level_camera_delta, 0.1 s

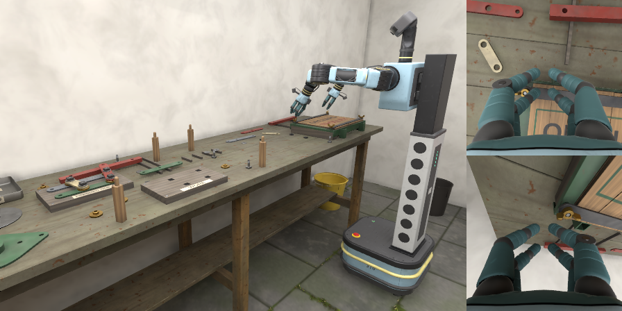R 654 325 2190, -41 89 21, -45 0 -89, 12, tips 18 -14 131, 19 14 131, -19 14 131, -19 -14 131. L 383 325 1912, -36 89 29, 63 0 78, 11, tips 19 14 131, 19 -14 131, -19 -14 130, -19 14 131. Base. Camera 1262, 0 30 95, 100 0 0

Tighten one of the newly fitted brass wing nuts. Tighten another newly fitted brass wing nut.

R499493495501498499501t500500500i500501500m500501500r500499500 L500500499500490496503t500502501i500499500m500499501r500501500 B500500500
